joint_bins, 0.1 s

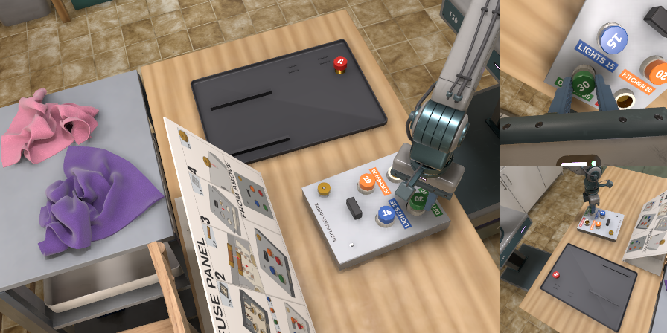R joints -39 44 -1 84 1 52 1, 521 369 70, 0 0 -100, 60 -80 0, 31. Torso joints 481. Camera 906 787 999, -11 -55 -83, -93 34 -11

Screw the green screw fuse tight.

121 128 117 129 137 127 167 2 128
